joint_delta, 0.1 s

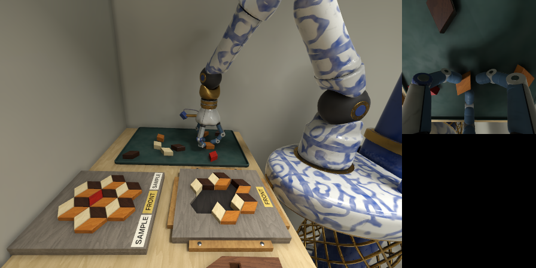R joints -7 31 -39 122 32 37 65, 406 -164 15, 0 0 -100, -48 -88 0, 29, tips 0 -23 133, 19 11 133, -20 12 133. Torso joints 511. Base. Camera 462 467 338, -5 -91 -41, -100 3 5

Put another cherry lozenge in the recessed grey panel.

R500499500500500500500484t500501498i497498498m503497498 B500500500
